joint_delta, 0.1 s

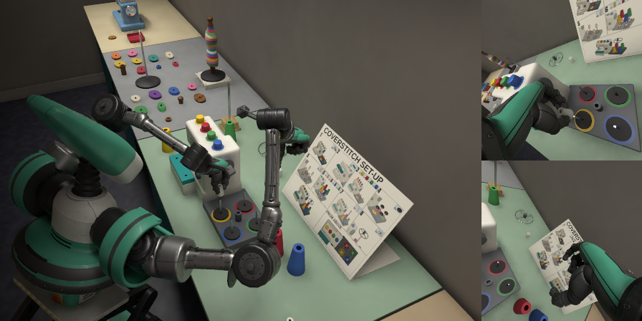R joints 131 72 -61 96 86 -103 23, 519 -380 322, 1 0 -100, 100 0 1, 43, tips 15 7 119, 15 86 119, 7 43 74, -10 40 66, -21 39 60. L joints 143 -10 -93 86 87 -93 104, 455 -188 156, -1 0 -100, -99 -16 0, 13, tips 15 -31 124, 24 -58 125, 6 -60 125, -10 -43 56, -22 -42 51. Torso joints 88. Base. Camera -240 -777 1008, 63 46 -63, 59 -81 0

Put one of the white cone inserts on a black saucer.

R500500500500500500500501t500500500i500500500m500501499r500500500l501500499 L490497492510492506512487t501489497i499503499m500507497r500500500l500500500 B500500500
